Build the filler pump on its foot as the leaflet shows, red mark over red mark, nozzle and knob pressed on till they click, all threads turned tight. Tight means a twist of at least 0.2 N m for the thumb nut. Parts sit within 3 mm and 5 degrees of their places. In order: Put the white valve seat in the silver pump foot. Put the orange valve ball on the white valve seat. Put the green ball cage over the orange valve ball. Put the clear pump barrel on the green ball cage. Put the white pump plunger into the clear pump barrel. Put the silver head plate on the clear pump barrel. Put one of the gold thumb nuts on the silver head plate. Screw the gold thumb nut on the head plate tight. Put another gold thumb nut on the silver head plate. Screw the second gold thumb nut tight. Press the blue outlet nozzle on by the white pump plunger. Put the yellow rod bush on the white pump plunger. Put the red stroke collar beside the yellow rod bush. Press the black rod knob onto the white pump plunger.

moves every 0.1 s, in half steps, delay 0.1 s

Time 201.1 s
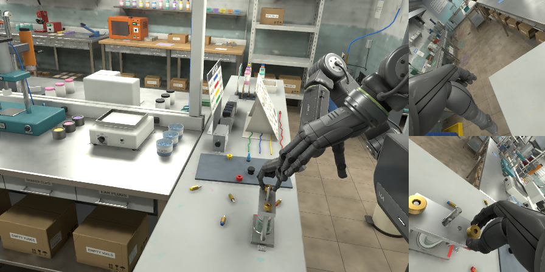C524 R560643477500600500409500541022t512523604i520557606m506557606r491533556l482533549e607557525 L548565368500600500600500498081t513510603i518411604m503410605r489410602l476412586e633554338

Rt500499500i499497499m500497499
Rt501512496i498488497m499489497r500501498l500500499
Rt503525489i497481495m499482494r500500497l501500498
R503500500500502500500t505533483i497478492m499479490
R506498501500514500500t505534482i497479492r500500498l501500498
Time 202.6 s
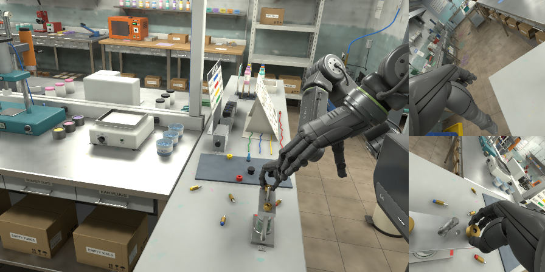C524 R560643477500600500427500569015t510527603i524554606m505555605r492534549l482534544e603556517 L548565369500600500600500498081t513510603i518411604m503410605r489410602l476412586e633554338

R502498499500502500500t509519493m500489496
R502498499500510500500t509522491i496482494m500488495e502490480
R503498497500518500500t509527488i496480493m500486494r500501499e504482463
R503498497500524500500t509529486i495479492m500485493l500501500
R502498496500526500500t510530485i495479491
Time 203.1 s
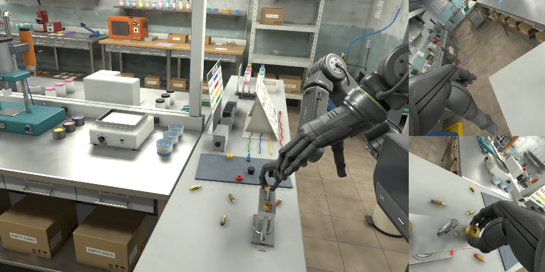C524 R560643477500600501431500572015t510527603i522555606m505554605r492535548l482535543e604555515 L548565369500600500600500498081t513510603i518411604m503410605r489410602l476412586e633554338

R500498497500526500500t511528486e493498475
R503498497498526501500e496494470
R503498497498524501500i497480492
R502498496500524500500
Rt514527488m499486494
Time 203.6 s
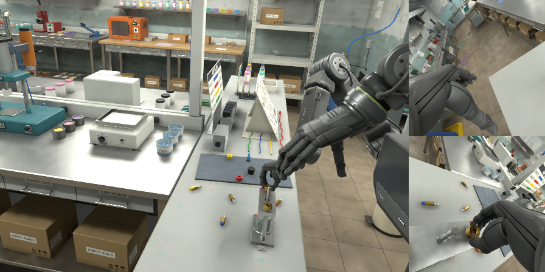C524 R560643477500600500445500584015t508527603i520555606m506554605r492536547l482535543e603553509 L548565369500600500600500498081t513510603i518411604m503410605r489410602l476412586e633554338

Rt515526488i497481493
R503498497t515525489m499486494
Rt516524489i497482493m498487494
Rt516522491m498488495
Rt512516494i497487495m499491496
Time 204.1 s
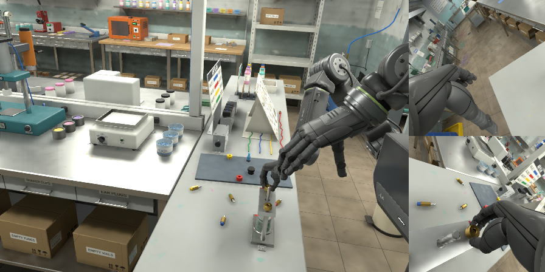C524 R560643477500600501451499587015t508527603i521555606m505554605r492536547l482535543e603553507 L549565369500600500600500498081t513510603i518411604m503410605r489410602l476412586e633554338

Rt504506499i499495499m501497499
R502496499t495500499i500501500m501500500
Rt495499499i500501500m501500500
R503494500i500502500m501501500
R503492500t498498500i500502500m501501500
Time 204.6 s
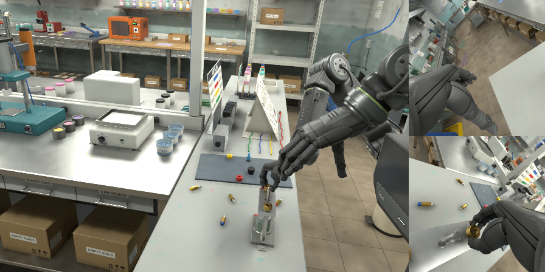C524 R560643477500600501451499587020t509525603i522557606m506557606r492536547l482535543e603553507 L549565368500600500600500498081t513510603i518411604m503410605r489410602l476412586e633554338

R501486502t500494500i499505499m501504499r500500501l500499501e509492498
R494472515t502492501i499506499m500507499r500498503l500500502e521482504
R482458532500498500500t503493501i499504500m499506499r500499505l500499503e529480520
R465452562498492501500t503496501i499501500m499502500r500499503l501498505e531488552
R452456587498486501500m499499500r500500502e532500575
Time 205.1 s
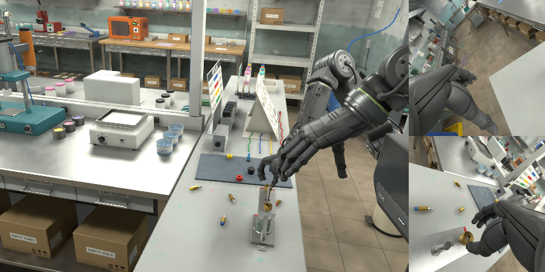C524 R558638480500600501450500587034t510517604i521563605m506564605r492534551l481535545e606551508 L549565368500600500600500498081t513510603i518411604m503410605r489410602l476412586e633554338

R447464609500482500500t502500500r500500502l500500502e531510586
R449472618500482500500t501504500i500497500m500498500r500500504l500500502e530520591
R454480622500482500500t501505500i500495500m500495500e527536604
R462486625501482502500i500495500e528552611
R469492630501482502500i500498500m500498500e533566615
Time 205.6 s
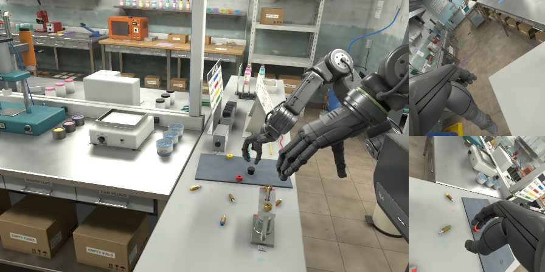C524 R547631503501600499439501580028t513520604i520559605m506560605r492534555l482533550e613553528 L548565368500600500600500498081t513510603i518411604m503410605r489410602l476412586e633554338

R477498634501482502500t501515496i499493498m499493497r500500499l500500499e539572609
R487504634501484502500t500503500i500498500m500498500r500499500l501500500e547578603
R497506633501484502500t501515496i499491498m500492498r500500499l500500499e554582595
R506510631501484502500t499493502i500503501m500502502r500500501l500500501e560588588
R515514630501482502500e565600581
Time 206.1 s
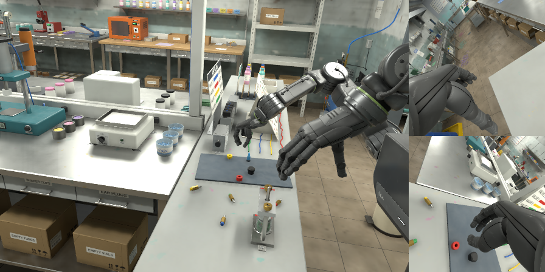C524 R543631530500600499430501572014t513528603i520554605m505555604r492534555l482533549e623569552 L548565369500600500600500498081t513510603i518411604m503410605r489410602l476412586e633554338

R525520626501482502500e570614574
R534526625503484500500m500502500e571622563
R541532624503484500500e573620549
R547538619503484500500e574610535
R552546612500484500500
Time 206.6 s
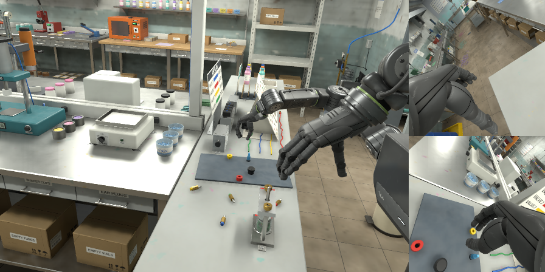C524 R548636561500600500420500560023t512522605i520557605m505557605r492534556l482533550e639594568 L549565369500600500600500498081t513510603i518411604m503410605r489410602l476412586e633554338

R554556603500484500500
R551572585503486500500
R540588563503490500500e548542502
R526586536e528518503
R513572516
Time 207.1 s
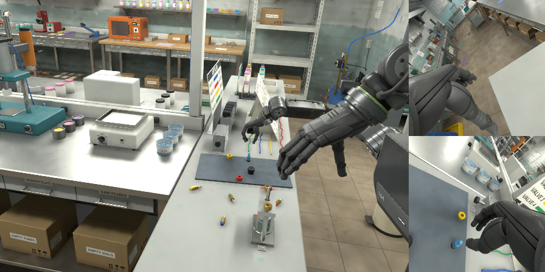C524 R558651581500600500415500552023t512522605i520557605m505557605r492534556l482533550e654611571 L549565369500600500600500498081t513510603i518411604m503410605r489410602l476412586e633554338

R504544502
hold
R502504496
hold
hold
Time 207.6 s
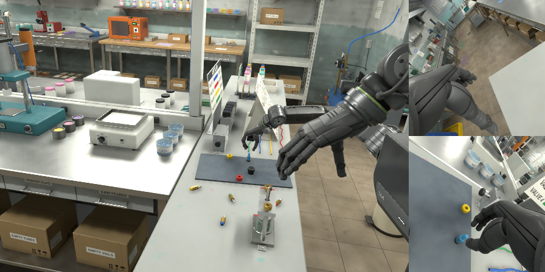C524 R559659582500600500414500552023t512522605i520557605m505557605r492534556l482533550e655612571 L548565369500600500600500498081t513510603i518411604m503410605r489410602l476412586e633554338

hold
hold
hold
R500496497
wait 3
R503514500
R503530500
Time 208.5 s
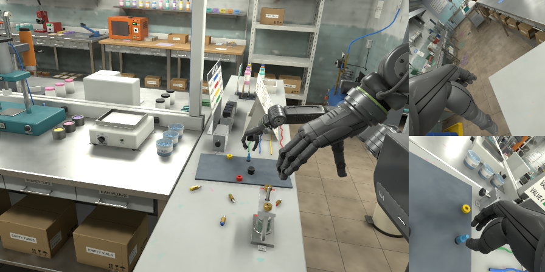C524 R559659581500600500414500552023t512522605i520557605m505557605r492534556l482533550e655612571 L549565369500600500600500498081t513510603i518411604m503410605r489410602l476412586e633554338

R504540499
R504540499
R502536499
R502530499
R502518499
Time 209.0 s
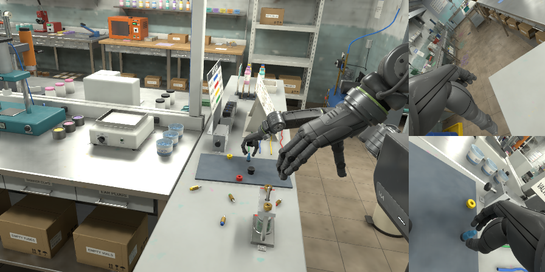C524 R559667581500600500414500552023t512522605i520557605m505557605r492534556l482533550e654612571 L548565369500600500600500498081t513510603i518411604m503410605r489410602l476412586e633554338

hold
hold
Rt501504500i500497500m500498500
Rt501506500i500495500m500495500
hold
